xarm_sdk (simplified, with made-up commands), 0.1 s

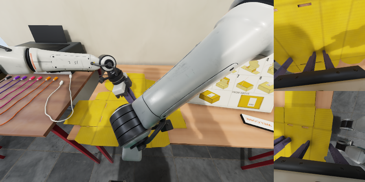R 310 18 10, 29 0 -96, -96 0 -29, 86. L 490 30 19, 0 -41 -91, 100 0 0, 30. Base. Camera 153 3 414, 74 3 -67, 4 -100 0
right.set_servo_cartesian([309.6, 17.9, 9.6, -163.1, -0.1, -90.0])
right.set_gripper_position(568)
left.set_servo_cartesian([490.0, 29.7, 18.7, 179.9, 24.2, 90.1])
left.set_gripper_position(199)
base.move(0.0, 0.0, 0.0)

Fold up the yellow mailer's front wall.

right.set_servo_cartesian([316.7, 18.2, 15.7, -163.6, -0.1, -90.0])
left.set_servo_cartesian([489.9, 30.7, 13.8, 180.0, 23.9, 90.1])
